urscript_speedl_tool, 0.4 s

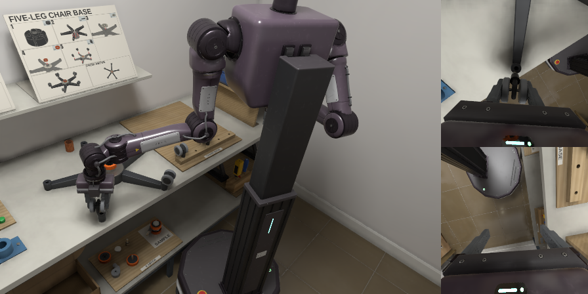R 357 785 1292, 0 100 0, -65 0 76, 110. L -311 862 792, -1 100 0, 99 1 14, 46. Base. Camera 961, 8 58 81, 99 -13 0

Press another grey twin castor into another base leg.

speedl(in_tool([0.000, 0.000, 0.000, 0.00, 0.00, 0.00]), a=5) # right
rq_move(0) # right
speedl(in_tool([0.010, 0.004, 0.015, -0.01, -0.04, 0.00]), a=5) # left
rq_move(170) # left
set_base([0.000, 0.000, 0.000])
